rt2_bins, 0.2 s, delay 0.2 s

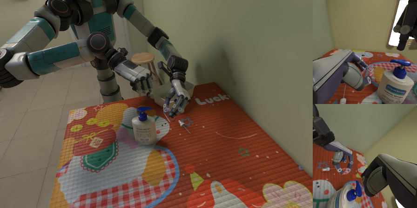R 555 -300 973, 29 -7 -95, 96 8 28, 0, tips 21 45 80, 18 50 119, 6 37 87, -9 31 78, -19 32 71. L 614 -252 880, -18 -70 -69, -89 41 -19, 21, tips 15 -30 121, 23 -66 123, 7 -66 122, -8 -29 64, -17 -31 56. Camera 834 -674 1319, -42 64 -64, 86 51 -6

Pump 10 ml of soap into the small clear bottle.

0 126 124 130 131 126 127 255 128 128 128 128 128 128 128 128 128 128 128 128 128 128 128 129 126 129 130 123 128 239 128 128 128 128 128 128 128 128 128 128 128 128 128 128 128
